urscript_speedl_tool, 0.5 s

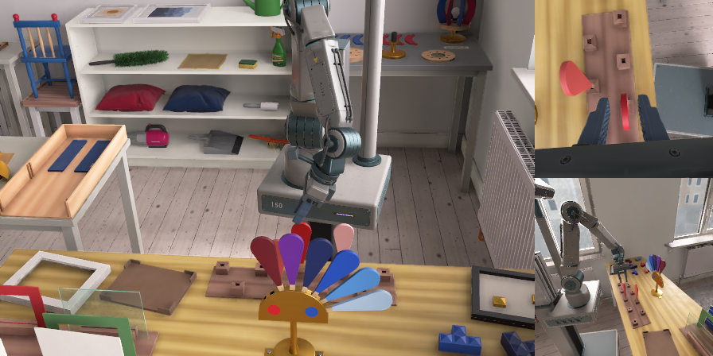R 45 827 1219, -45 89 5, 12 1 99, 31. Base. Camera 1025, -2 51 86, 100 4 0

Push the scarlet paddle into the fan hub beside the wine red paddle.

speedl(in_tool([-0.043, 0.000, 0.085, 0.00, 0.00, 0.00]), a=5)
rq_move(183)
set_base([0.000, 0.000, 0.000])
